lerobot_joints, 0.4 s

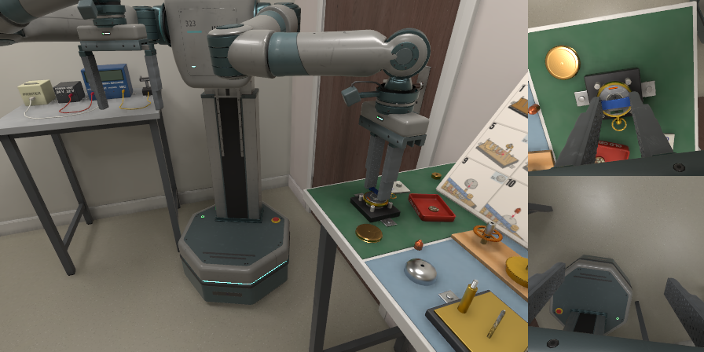R joints 94 30 -76 115 -80 103 -93, 512 -103 192, 0 0 -100, 0 -100 0, 128. L joints 84 -16 86 89 -85 -92 -140, 629 459 53, 0 0 -100, -93 -38 0, 35. Torso joints 688. Camera 1161 285 375, -87 -10 -49, -10 99 -2
{"right_j1.pos": 93.7, "right_j2.pos": 30.2, "right_j3.pos": -76.4, "right_j4.pos": 115.3, "right_j5.pos": -80.5, "right_j6.pos": 102.5, "right_j7.pos": -93.4, "right_grip.pos": 100, "left_j1.pos": 84.5, "left_j2.pos": -16.4, "left_j3.pos": 85.9, "left_j4.pos": 88.6, "left_j5.pos": -84.5, "left_j6.pos": -92.4, "left_j7.pos": -139.8, "left_grip.pos": 28, "t1.pos": 688.5}

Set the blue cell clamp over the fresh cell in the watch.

{"right_j1.pos": 93.7, "right_j2.pos": 30.2, "right_j3.pos": -76.4, "right_j4.pos": 115.3, "right_j5.pos": -80.5, "right_j6.pos": 102.5, "right_j7.pos": -93.4, "right_grip.pos": 100, "left_j1.pos": 83.6, "left_j2.pos": -16.2, "left_j3.pos": 86.3, "left_j4.pos": 88.1, "left_j5.pos": -83.7, "left_j6.pos": -91.7, "left_j7.pos": -139.8, "left_grip.pos": 20, "t1.pos": 688.4}
